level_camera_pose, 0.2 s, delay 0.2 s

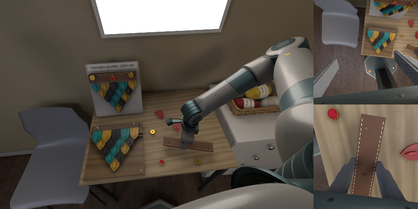R 136 704 334, 1 100 0, 14 0 99, 47. L -362 78 377, 0 100 0, 93 0 37, 128. Base. Head -21 50. Camera 768, 0 77 64, 100 0 0
R534676334501600500514500599047 L410520344500600500593500537128 B500500500 E500500

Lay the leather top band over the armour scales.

R513673340500600500579500561037
